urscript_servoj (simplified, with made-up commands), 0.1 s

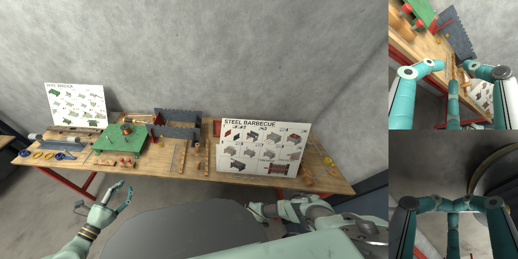R joints 21 37 -97 57 -144 29 111, 221 -346 522, 0 -1 -100, -46 89 0, 2, tips 0 -7 130, 5 2 130, -12 6 130. L joints -1 66 -64 118 72 51 121, 373 249 943, 89 -45 -9, 8 -4 100, 34, tips 0 25 146, 22 -12 146, -22 -13 147. Torso joints 486. Base. Camera 103 -12 1523, 69 -12 -72, -16 -99 0
right: servoj([0.3694, 0.6441, -1.6989, 0.9970, -2.5094, 0.5009, 1.9328])
right: rq_move(252)
right: set_thumb([0.000, -0.007, 0.130])
right: set_index([0.005, 0.002, 0.130])
right: set_middle([-0.012, 0.006, 0.130])
left: servoj([-0.0230, 1.1606, -1.1112, 2.0542, 1.2522, 0.8947, 2.1192])
left: rq_move(194)
left: set_thumb([0.000, 0.025, 0.146])
left: set_index([0.022, -0.012, 0.146])
left: set_middle([-0.022, -0.013, 0.147])
set_torso([0.486])
set_base([0.000, 0.000, 0.0000])

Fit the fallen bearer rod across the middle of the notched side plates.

right: servoj([0.3515, 0.8328, -1.6008, 1.3357, -2.6949, 0.6892, 2.1355])
right: rq_move(229)
right: set_thumb([0.000, 0.010, 0.115])
right: set_index([-0.019, -0.011, 0.104])
right: set_middle([0.014, -0.008, 0.105])
left: servoj([-0.0233, 1.1630, -1.1104, 2.0578, 1.2552, 0.8944, 2.1171])
left: rq_move(193)
left: set_thumb([0.000, 0.024, 0.146])
left: set_middle([-0.022, -0.013, 0.146])
